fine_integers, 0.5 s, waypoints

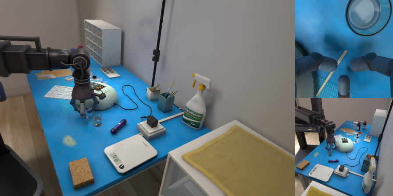R 383 404 681, 0 0 -100, -24 -97 0, 21, tips 0 -19 133, 16 9 133, -16 9 133. Camera 941 -5 1170, -45 74 -50, 81 57 11
38286,40445,68064,31181,-3810,0,2093,0,-1869,13292,1593,893,13299,-1597,923,13270

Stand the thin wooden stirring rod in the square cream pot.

38278,40474,67073,31181,-3811,-2,2056,0,-1876,13310,1609,891,13293,-1580,949,13298
